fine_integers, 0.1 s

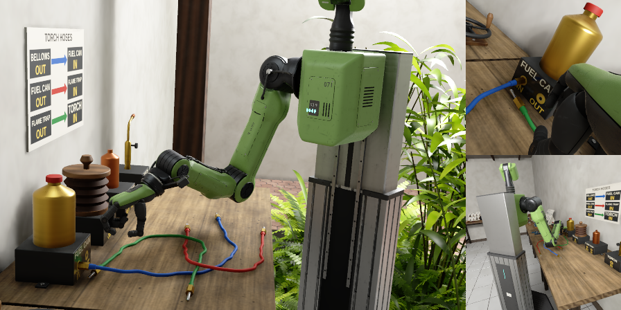R 577 -245 65, 28 6 -96, 90 -36 24, 17, tips 17 24 106, 17 69 107, 7 43 75, -10 40 66. Base. Camera 1416 780 558, -75 -62 -21, -65 76 6
57660,-24530,6528,24694,17077,4140,1678,1698,2431,10635,1706,6883,10735,662,4335,7453,-1001,4008,6615,0,0,0

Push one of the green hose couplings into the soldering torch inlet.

55401,-25617,6130,26258,15624,4907,1688,1684,2363,10650,1709,6877,10739,663,4337,7464,-1000,4017,6650,-4,0,4
